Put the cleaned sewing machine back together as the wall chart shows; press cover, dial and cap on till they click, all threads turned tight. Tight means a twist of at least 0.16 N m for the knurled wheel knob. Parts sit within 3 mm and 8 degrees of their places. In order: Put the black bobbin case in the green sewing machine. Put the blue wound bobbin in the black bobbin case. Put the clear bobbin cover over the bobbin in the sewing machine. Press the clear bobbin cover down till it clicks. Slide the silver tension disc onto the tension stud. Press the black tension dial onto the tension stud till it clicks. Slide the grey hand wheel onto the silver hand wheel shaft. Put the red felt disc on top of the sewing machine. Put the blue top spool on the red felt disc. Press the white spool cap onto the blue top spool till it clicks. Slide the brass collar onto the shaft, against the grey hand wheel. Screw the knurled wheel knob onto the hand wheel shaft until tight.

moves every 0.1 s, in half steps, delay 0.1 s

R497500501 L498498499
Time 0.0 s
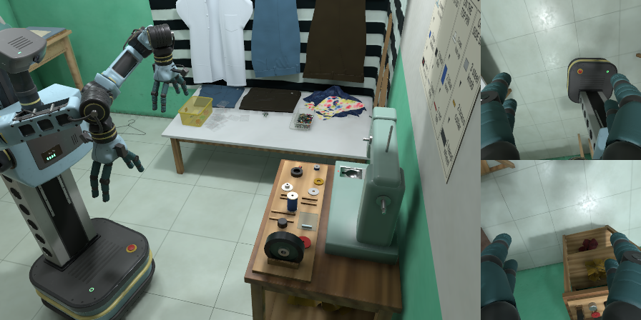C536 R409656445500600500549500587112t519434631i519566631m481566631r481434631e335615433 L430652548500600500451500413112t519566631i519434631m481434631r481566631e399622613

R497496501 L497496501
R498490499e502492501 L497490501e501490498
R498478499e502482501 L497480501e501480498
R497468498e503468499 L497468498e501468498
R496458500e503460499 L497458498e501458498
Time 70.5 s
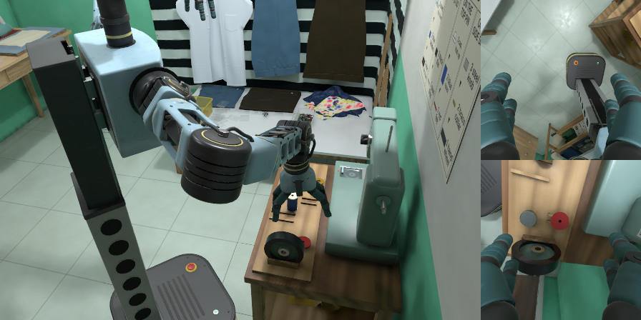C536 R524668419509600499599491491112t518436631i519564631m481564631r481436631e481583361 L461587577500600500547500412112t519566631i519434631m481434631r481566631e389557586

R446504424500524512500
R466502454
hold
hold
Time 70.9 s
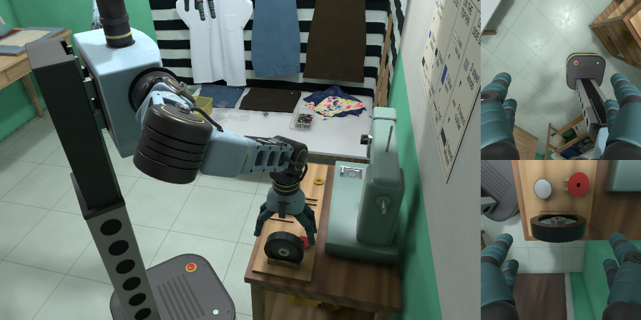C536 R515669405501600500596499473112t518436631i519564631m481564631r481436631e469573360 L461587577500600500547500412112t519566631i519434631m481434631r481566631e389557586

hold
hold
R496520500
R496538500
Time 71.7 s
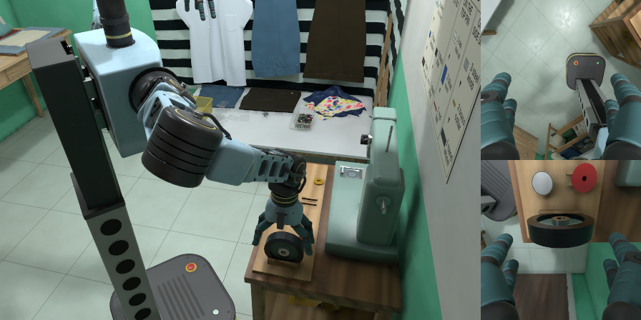C536 R514678405499600500596501472112t518436631i519564631m481564631r481436631e473576360 L461587577500600500547500412112t519566631i519434631m481434631r481566631e389557586

R497546501
R497542501
R497528501
hold
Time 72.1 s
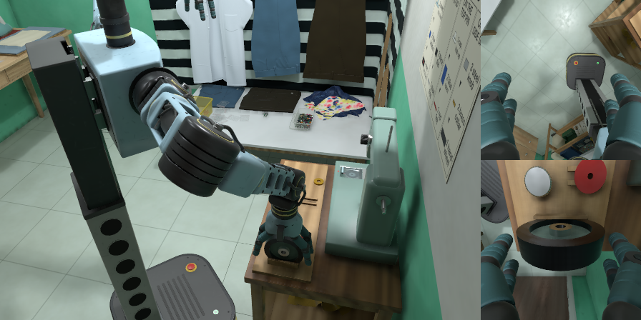C536 R514687405499600500596501472112t518436631i519564631m481564631r481436631e478580360 L461587577500600500547500412112t519566631i519434631m481434631r481566631e389557586

R498502499
hold
hold
Rt500512500i500488500m500487500r500512500
hold
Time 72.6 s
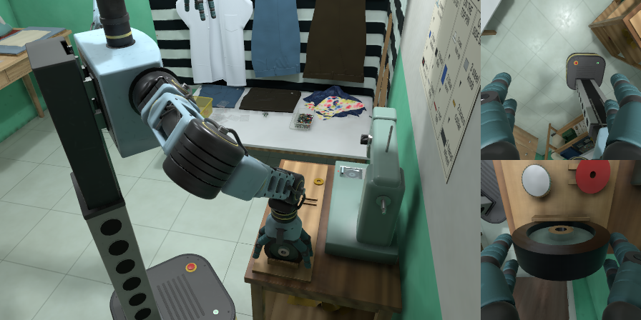C536 R514688405499600500596501472111t518437631i519563631m481563631r481436631e479581361 L461587577500600500547500412112t519566631i519434631m481434631r481566631e389557586

Rt500512500i500489500m500488500r500511500
Rt500498500i500502500m500489499r500510500
Rm500492497r500511496
Rm500495500
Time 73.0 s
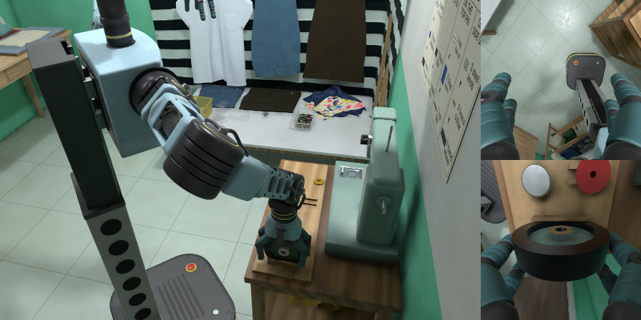C536 R514688405499600500596501473100t518442631i519558631m481546630r481453631e479581361 L461587577500600500547500412112t519566631i519434631m481434631r481566631e389557586

Rm500496497
Rt500510502i500486502m500486500r500511502
Rt500505500i500496500m500498498r500500499
Rt500502500i500498500m500499500r500501499
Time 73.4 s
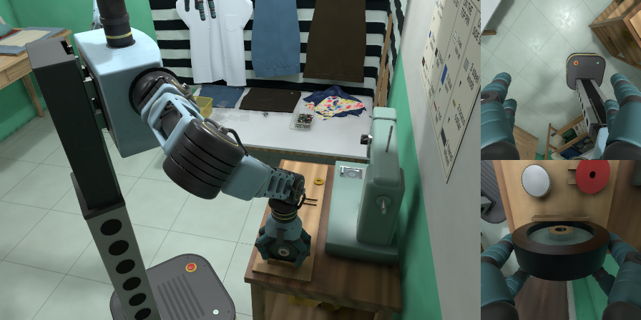C536 R514688405499600500596501472096t518444631i519556632m481537629r481462629e479581361 L461587577500600500547500412112t519566631i519434631m481434631r481566631e389557586

Rt500510501i500485502m500490498r500511497
Rt500520502i500470502m500476495r500525495
Rt500525501i500462500m500471492r500529492
Rm500479494r500520494
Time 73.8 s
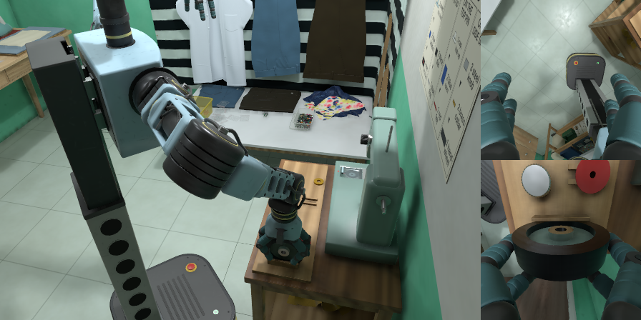C536 R514688405499600500596501473094t518445631i519555632m481519625r481481624e479581361 L461587577500600500547500412112t519566631i519434631m481434631r481566631e389557586

Rt500526500i500462498m500491493r500509493
Rm500499496r500501496
Rt500518501i500472501m500509501r500491501
Rt500513502i500480502m500515505r500485505
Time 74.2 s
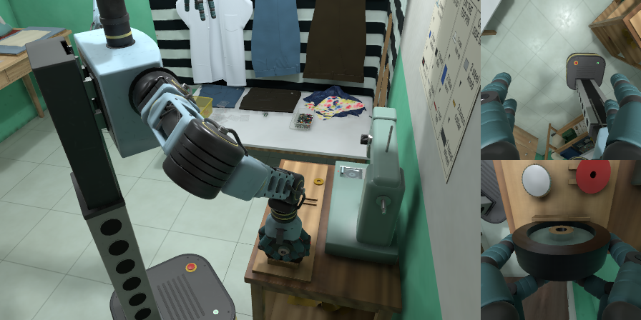C536 R514688405499600500596501473094t518446631i519556632m481511619r481489619e479581361 L461587577500600500547500412112t519566631i519434631m481434631r481566631e389557586

Rt500509502i500486502m500517505r500483505
Rt500507501i500490501m500515503r500486503
Rt500516501i500477501m500499499r500501499
Rt500525500i500464499m500484494r500515494
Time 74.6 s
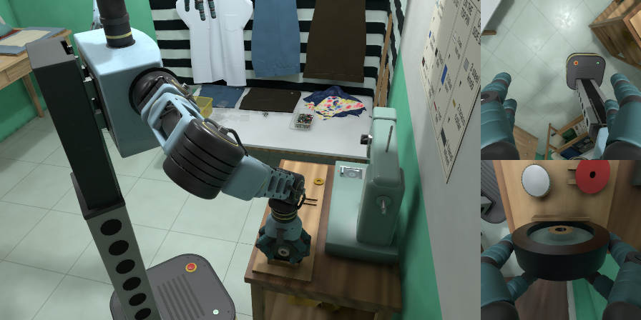C536 R514688405499600500596501473095t518445631i519556632m481528624r481472624e479581361 L461587577500600500547500412112t519566631i519434631m481434631r481566631e389557586

Rt500526501i500462499m500482494r500518494
Ri500462499m500488496r500512496
Ri500461499m500496499r500504499
Rt500518501i500472501m500507503r500493503
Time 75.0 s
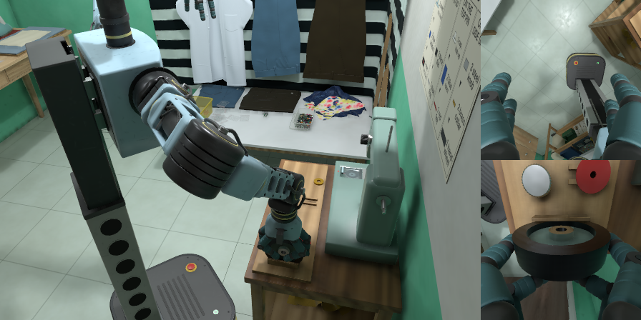C536 R514688405499600500596501473094t518446631i519555632m481512619r481488618e479581361 L461587577500600500547500412112t519566631i519434631m481434631r481566631e389557586

Rt500513502i500480502m500514505r500486505
Rt500509502i500486502m500516505r500484505
R498488499t500506501i500491501m500516503r500485503
R498470499t500513501i500482501m500503500r500497500e479488493
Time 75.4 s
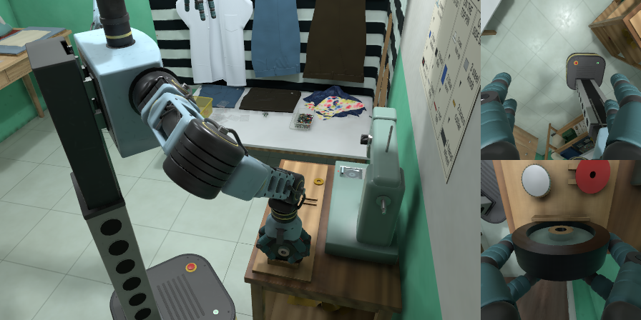C536 R514688405499600500596501473095t518445631i519556632m481525624r481475623e479581361 L461587577500600500547500412112t519566631i519434631m481434631r481566631e389557586

R503446499t500522501i500469501m500488496r500512496
R509428496t500525500i500463499m500481493r500519493
R528416491t500525500i500462498m500485493r500515493
R550412485t500522499i500465496m500493490r500507490
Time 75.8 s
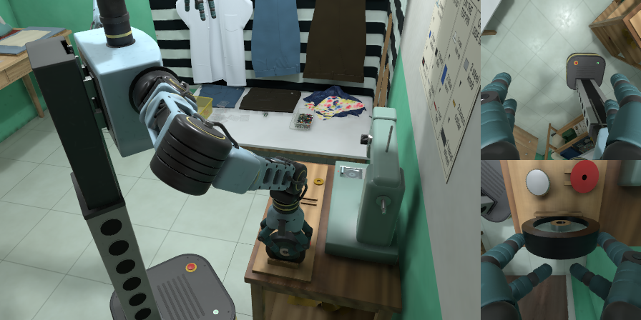C536 R515679404500600500596501473071t519455632i519542633m481516620r481485619e475578360 L461587577500600500548500412112t519566631i519434631m481434631r481566631e389557586

R575412478t500517490i500480481m500492481r500508482
R584412474500500500500t500492491i500518492m500528507r500472508
R586418473t500485498i500525500m500529515r500471515
R559442481r500473516
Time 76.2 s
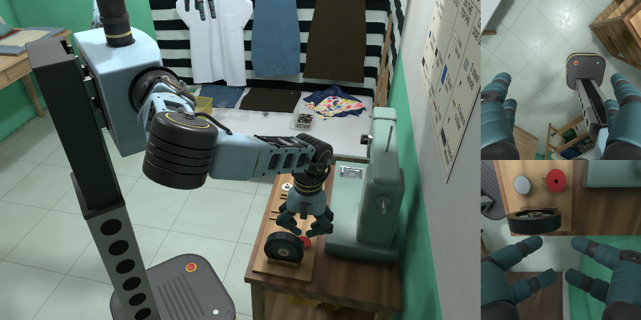C536 R529662400500600500596500473050t519464624i519531624m481526620r481474620e472576359 L461587577500600500547500412112t519566631i519434631m481434631r481566631e389557586

Ri500511503m500516507r500484507
Rt500498501m500508503
R500498500
hold
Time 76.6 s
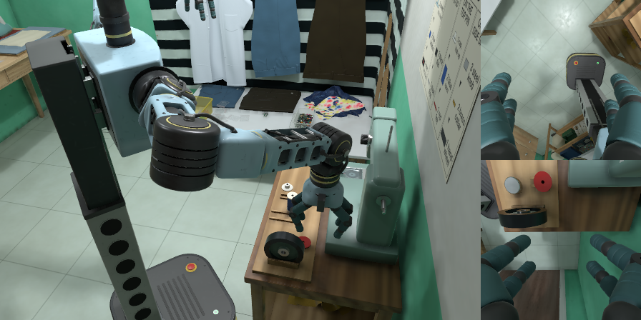C536 R533659399500600500596500473067t519458627i519541627m481541627r481459627e473577359 L461587577500600500547500412112t519566631i519434631m481434631r481566631e389557586

hold
R478510506t500492504i500509504m500509504r500492504
R456522512t500480504i500521504m500520504r500480504
R425538522t500483503i500521503m500520503r500480503
R407548526t500487501
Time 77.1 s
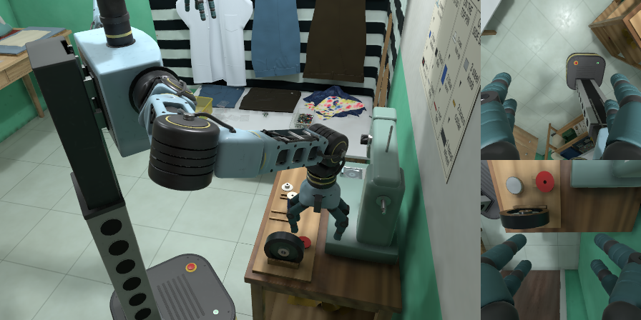C536 R531660400500600500596500473086t518448631i519550630m481550631r481450631e472576359 L461587577500600500547500412112t519566631i519434631m481434631r481566631e389557586

R409548527t500495500
R425538522
R454522513r500499500
hold
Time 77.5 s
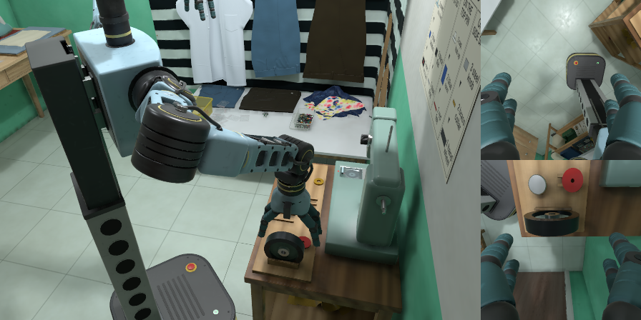C536 R515669404500600500596500473112t518436631i519564631m481564631r481436631e468572360 L461587577500600500547500412112t519566631i519434631m481434631r481566631e389557586

R493502501
hold
hold
R498518499
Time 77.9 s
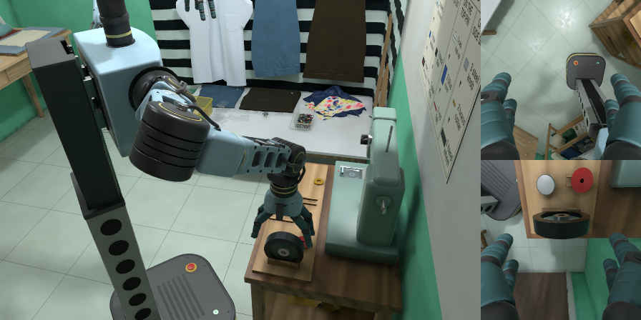C536 R513670405500600500596500473112t518436631i519565631m481564631r481436631e468572360 L461587577500600500547500412112t519566631i519434631m481434631r481566631e389557586

R500538500
R500556500
R500560500
R498558499
